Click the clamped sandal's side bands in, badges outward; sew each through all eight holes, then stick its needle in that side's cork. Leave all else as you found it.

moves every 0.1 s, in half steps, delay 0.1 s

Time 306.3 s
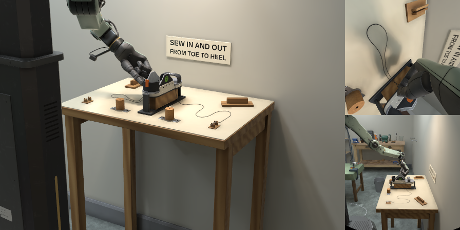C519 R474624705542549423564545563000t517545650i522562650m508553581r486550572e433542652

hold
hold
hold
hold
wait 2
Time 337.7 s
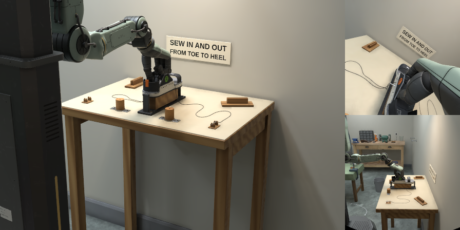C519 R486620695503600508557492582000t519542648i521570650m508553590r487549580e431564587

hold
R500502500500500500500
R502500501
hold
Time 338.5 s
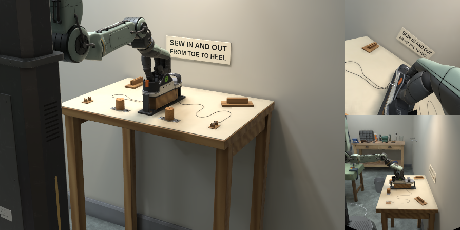C519 R486620695504599510556490582000t519542648i521570650m508553590r486548580e431564586

hold
hold
hold
hold
R500502500
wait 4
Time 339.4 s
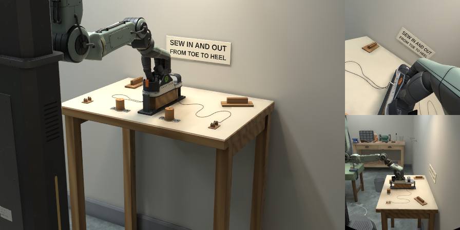C519 R486620695504599510556490582000t519542648i521570650m508553590r486548580e431564586

hold
hold
R500502500
hold
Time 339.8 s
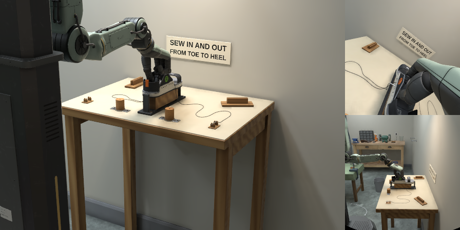C519 R486620695504599510556490582000t519542648i521570650m508553590r486548580e431564586

hold
Rt500500501
hold
hold
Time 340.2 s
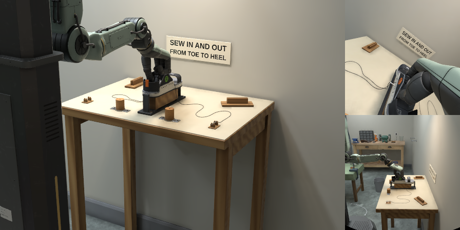C519 R486620695504599510556490582000t519542648i521570650m508553590r486549580e431564586

hold
Rt500504499i500497500
Rt500506499i500496500
Ri500496500
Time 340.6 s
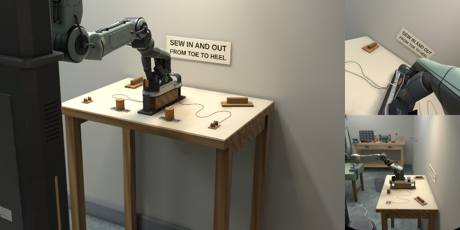C519 R486620695504599510556490582000t519543649i521570650m508553590r486548580e431564586

Rt500505500i500495500
Rt500504500i500495500
Rt500501499i500498499m500500499
R500502500m500500498r500500498
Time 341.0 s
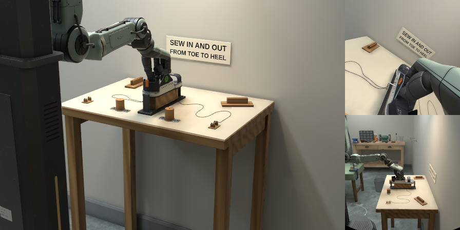C519 R486620695504599510556490582000t519547649i522566651m508553590r486548580e431564586

Rm500500497
Rr500500497
Ri500499500
Rm500500499
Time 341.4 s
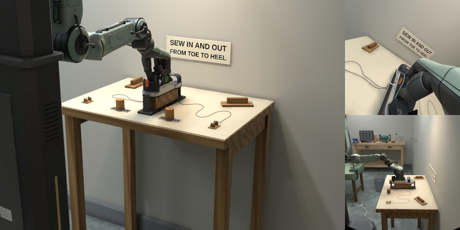C519 R486620695504599510556490582000t519547648i522566650m508553587r486549578e431564586

hold
hold
hold
hold
R500498500
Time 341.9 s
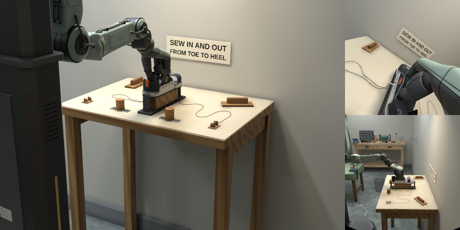C519 R486620695504599510556490582000t519547648i522566650m508553586r486549577e431564586

R501496498
hold
R503498499
R503498499501500498500
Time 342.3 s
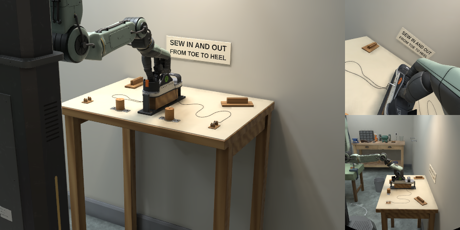C519 R487620695504599510556490582000t519547648i522566650m508553586r486549577e431564586

R504498497
hold
hold
hold
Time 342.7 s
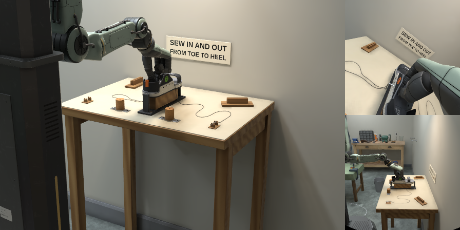C519 R487619695505599510556489582000t519547648i522566650m508553586r486549577e431564586

hold
hold
hold
R502500501
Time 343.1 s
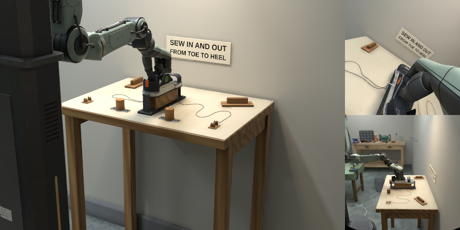C519 R487619695505599510556489582000t519547648i522566650m508553586r486549577e431564586

R503500499
R504500497
R504500497
R503500499
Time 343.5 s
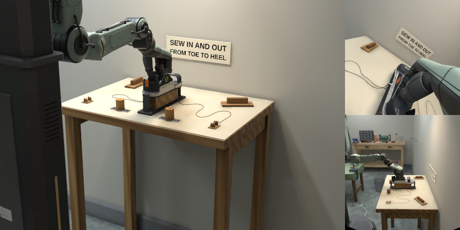C519 R488619694505599510556489582000t519547648i522566650m508553586r486549577e431564586

hold
hold
hold
hold
hold
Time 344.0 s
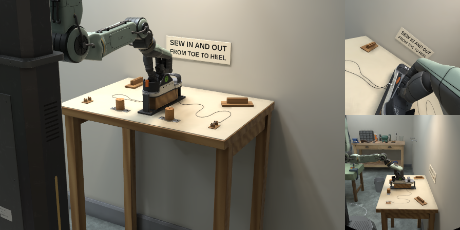C519 R488619694505599510556489582000t519547648i522566650m508553586r486549577e431564586

R504498497501500498500
R509498496
R510498494
R511498492
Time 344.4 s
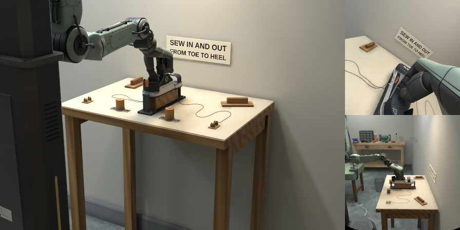C519 R489619694506599511556488582000t519547648i522566650m508553586r486549577e430564586

R509498491501500498500
R508498493
R507498495
R507498495
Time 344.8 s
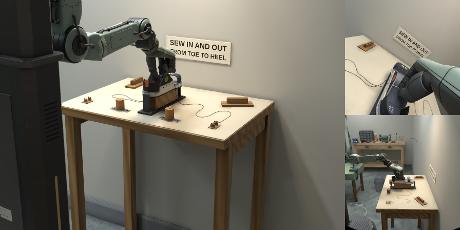C519 R491619692506599511556487582000t519547648i522566650m508553586r486549577e430564585

R507498495
R506500494
R501500494
R498500492
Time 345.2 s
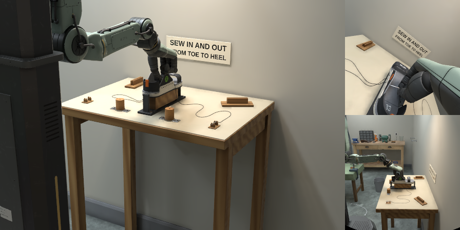C519 R493618691506599511556487582000t519547648i522566650m508553586r486549577e430564585

R496500491
R496500491
R494500490
R493500492
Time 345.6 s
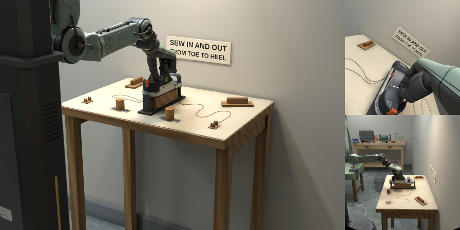C519 R492618689506599511556487582000t519547648i522566650m508553586r486549577e429564583

R496500498
R503498504
Rt501501500
hold
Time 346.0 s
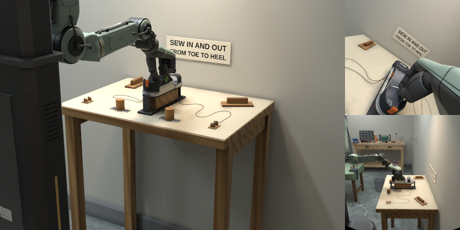C519 R491618689506599511556487582000t519547648i522566650m508553586r486549577e428564583

hold
R500500500
hold
hold
hold
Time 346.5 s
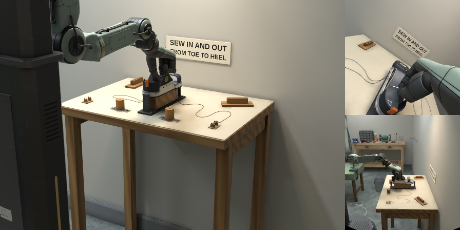C519 R492618689506599511556487582000t520547648i522566650m508553586r486549577e429564583

hold
R497502501495500493500
R495502504488500484500
R494502506486500481500
R495502504486500481500
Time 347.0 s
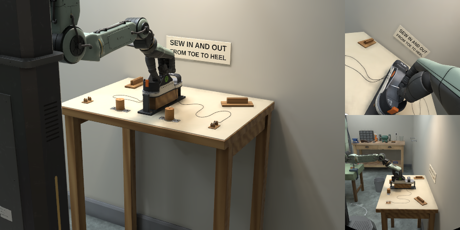C519 R491619689512599507555487582000t520547648i522566650m508553586r486549577e429564583

R496500503491500488500
hold
R503500499507500508500
R505498498514500517500
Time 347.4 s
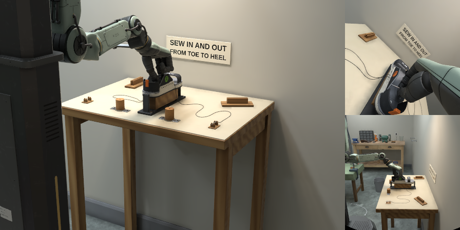C519 R491619689521598500554488583000t520547648i522566650m508553586r486549577e430564584

R506498497514500519500
R505500498514500519500
R503500499509500512500t499500500i500498499
hold
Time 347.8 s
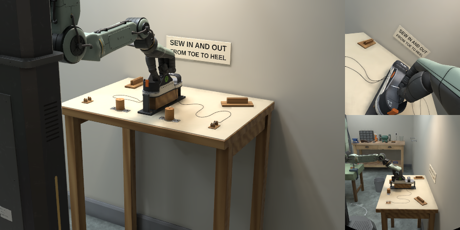C519 R492618689510599509556487582000t520547648i522566650m508553586r486549577e429564583

Rt500501500
hold
hold
hold
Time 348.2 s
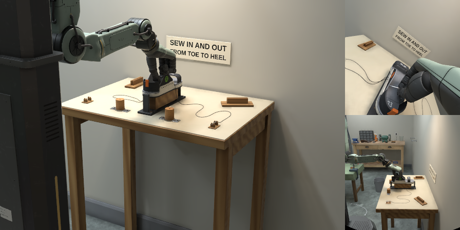C519 R492618690506599512556487582000t519547648i522565650m508553586r486549577e429564583

hold
hold
R497496501501500503500
R495492502503500504500
R495492502503500504500
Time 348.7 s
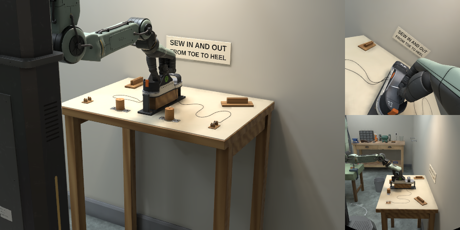C519 R491618690505599512556487582000t519547648i522565650m508553586r486549577e429564583

R495492502502500505500i500499500
R495496502
R496500503i500499500
hold
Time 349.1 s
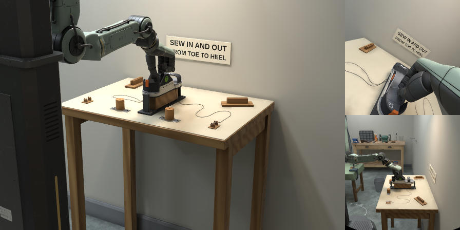C519 R490617690503599513557488581000t519547648i522565650m508553586r486549577e429564583

hold
hold
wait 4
R499502502
R497502501
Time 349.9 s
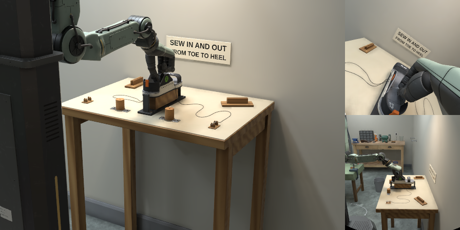C519 R490617690503599513557488582000t519547648i522566650m508553586r486549577e429564583

hold
R499500502
hold
hold
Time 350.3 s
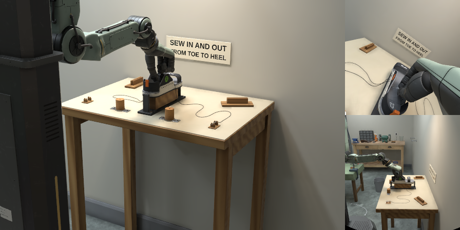C519 R490617690503599513557488581000t519547648i522566650m508553586r486549577e429564583

hold
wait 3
R497502501
R497504501
R497502501
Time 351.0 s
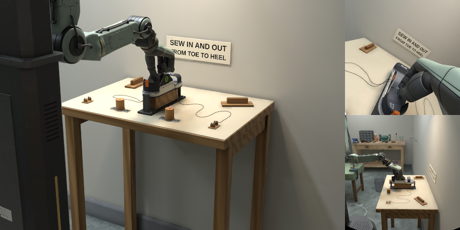C519 R490617690503599513557488581000t519547648i522566650m508553586r486549577e429564583

hold
hold
hold
Rt501502499i500497499m500500499r500500499
Rt502503499m500500498
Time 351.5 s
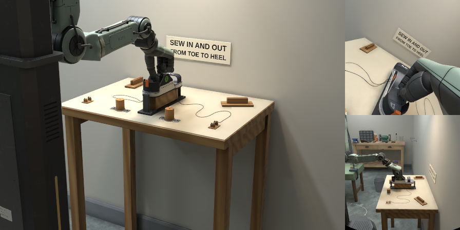C519 R489617690503599513557488582000t519547648i522566650m508553586r486549577e429564583

Rr500501498
hold
hold
R500502500492500489500
R503504499486500481500
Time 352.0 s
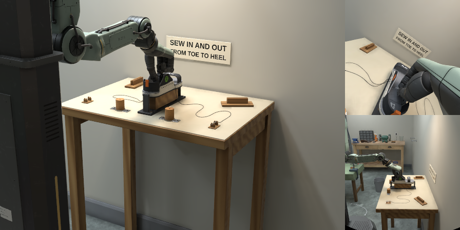C519 R489617690504599512557488582000t520547648i522565650m508553584r486550574e429564583

R502506501483500477500
R502508501483500477500
R502506501490500485500
hold
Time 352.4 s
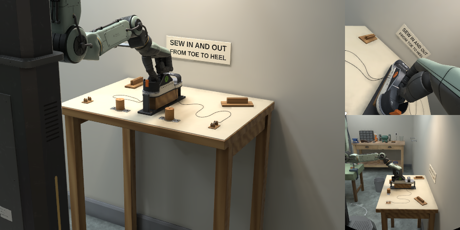C519 R490619690520598500555488583000t520548648i522565650m508553584r486550574e430564584

R504500497507500508500t499501500m500500499
R505498496514500517500
R506498497514500519500
R505498498514500517500
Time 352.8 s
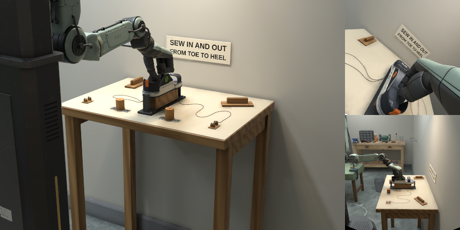C519 R491619690513599506556488582000t520548648i522564650m508553584r486550574e429564583

R503498499510500510500
R500500500
hold
hold
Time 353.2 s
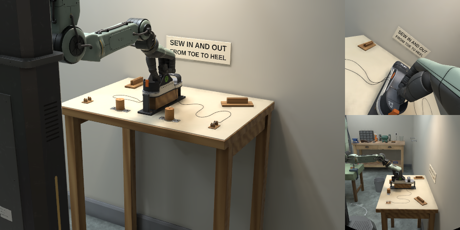C519 R491618690506599512556487582000t520548648i522564650m508553583r486550574e429564583

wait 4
Rt500499500i500501500m500500503r500499502
Rt500497500i500503500m500500505r500499504
Rt500496500i500504500m500500506r500499505
hold
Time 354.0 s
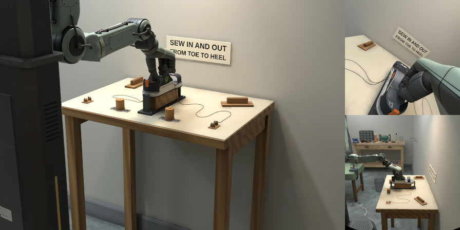C519 R491619690506599512556487582000t520546648i522566650m508553587r486549577e429564583

hold
hold
hold
R497484501
R495466504
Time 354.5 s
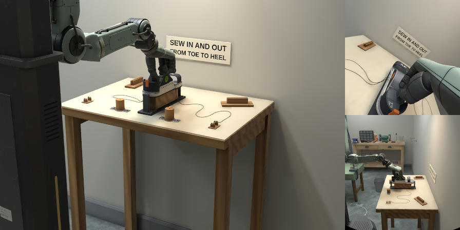C519 R491618690506599512556487582000t520544648i522569650m508553590r486548580e429564583

R492448507
R484440507498500499500
R466450520493500492500
R450468532488502484500t500497500i499503500
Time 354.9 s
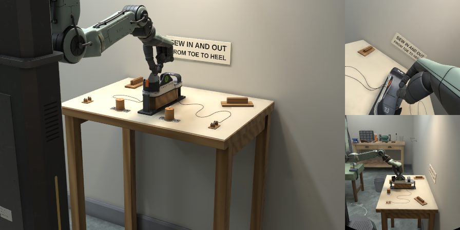C519 R489608691507599512556487581000t520544648i522569650m508553590r486548580e429564583

R455492532485504478500
R469512524482504474500
R479520518480504473500
R485522515480502473500
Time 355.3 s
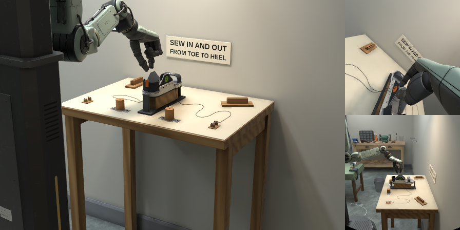C519 R480606697526597498556486582002t519541648i521571650m508553590r486548580e431564587

R487524511480502473500
R489524512480504473500
R491526513480504473500
R491526511480504473500
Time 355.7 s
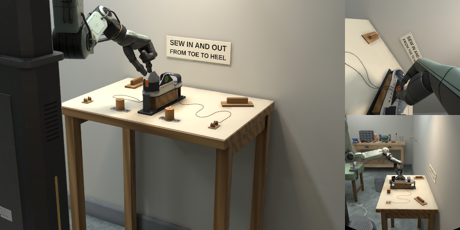C519 R478611699545588484556486582002t519541648i521571650m508553590r486548580e432564594

R492524510480504473500
R492522510484502475500
R494514506490500485500
hold
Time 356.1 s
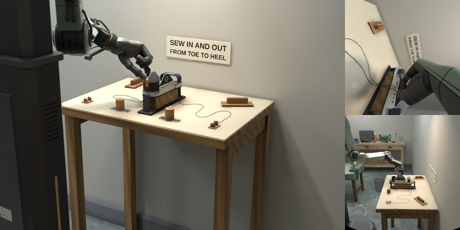C519 R477615701561574472555486583002t519541648i521571650m508553590r486548580e431563603

hold
hold
hold
hold
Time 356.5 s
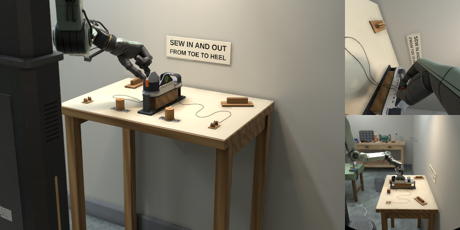C519 R477616701561574472555487583002t519541648i521571650m508553590r486548580e431563604

hold
R491512504499500497500t500499500i500501500
R483524506497500496500
R477528508497500496500
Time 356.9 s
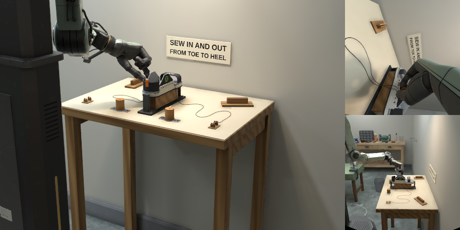C519 R476617701562573471554486583003t519541648i521572650m508553590r486548580e431563605

R479526509497500496500
R486516504
hold
R501500498500500500500
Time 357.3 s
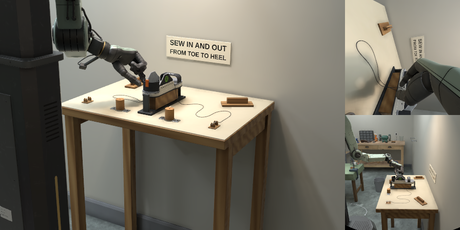C519 R472622702564571470554486583003t519540648i521572650m508553590r486548580e430562609

hold
hold
hold
hold
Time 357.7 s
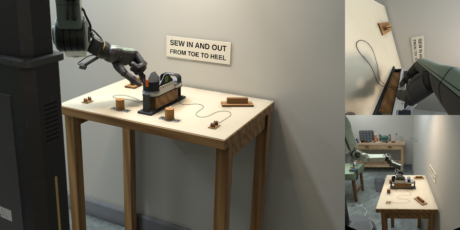C519 R472622702564571470554486583003t519540648i521572650m508553590r486548580e430562609

hold
R513506498
R523514496
R523516496
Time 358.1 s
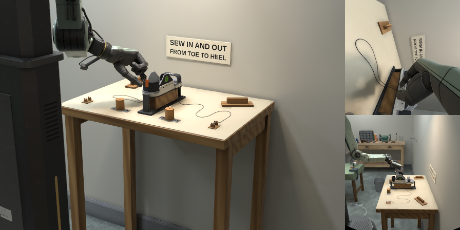C519 R474623702564571470554486583003t519540648i521572650m508553590r486548580e430562609

R516514495
R513514493
R511514492
R506508497
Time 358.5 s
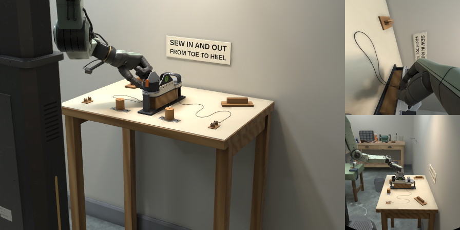C519 R478626701564571470554487583003t519540648i521572650m508553590r486548580e431562608

hold
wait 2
Rt500501501
Rt500504501i500497501
Rt500505500
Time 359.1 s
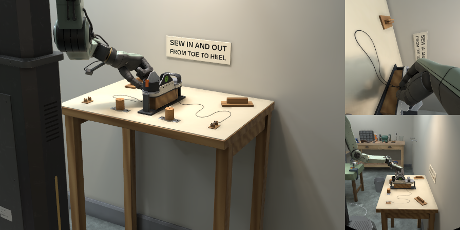C519 R478627701564571470554486583003t519540649i521571650m508553590r486548580e431562608

Rt500506499i500496500
Rt500506500i501494500
Ri501494500
Rt500504500i501494499
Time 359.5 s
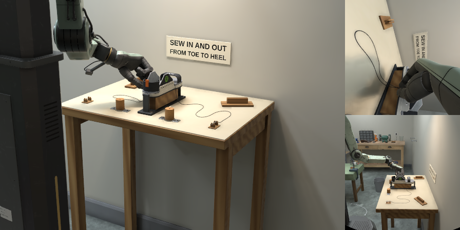C519 R478627701564571470554486583000t519546649i522568651m508553590r486548580e431562608

Rt500505500i501493498
Rt500503499i500496499
Rt500505498i500495499m500500497r500500498
Rt500505498i501494499m500499496r500500496
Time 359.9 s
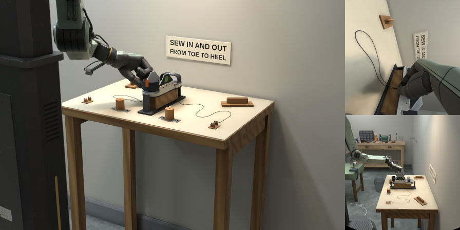C519 R478627701564571470554486583000t520549650i522564651m508553590r486548580e431562608

Rt500506498i501494498
Rm500500496r500500496
Rt500508498i501494498m500500496r500500497
R499494502i501494498m500500496r500501497
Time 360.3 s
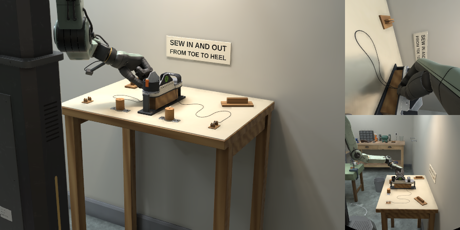C519 R478627701564571470554486583000t520548649i523562650m508552586r486548575e431562608

R497488505i501494498m500500497r500501498
R495484509t501510497i501494498m500501498r500501498
R495484509t501509498i501495499r500501499
R495486509
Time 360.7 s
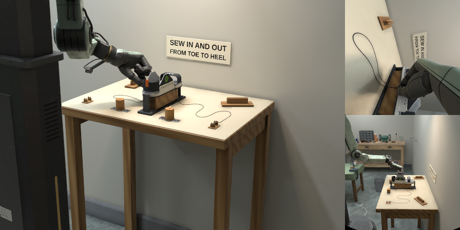C519 R478625702564571470554486583000t519548650i523561650m508552581r486549572e431562609

R493486508m500500501r500500501
R495486509
R496486507
R496486507
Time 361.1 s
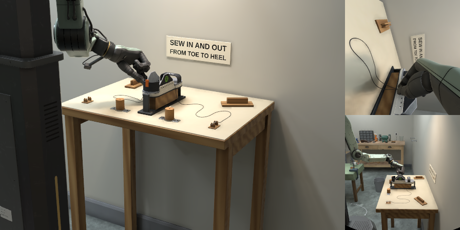C519 R477621704564571470554486583000t519550650i523563651m508553581r486550572e430562610

R496486507
R498488508
R498488508
R497492505t501503499i500497499m500500503r500499502
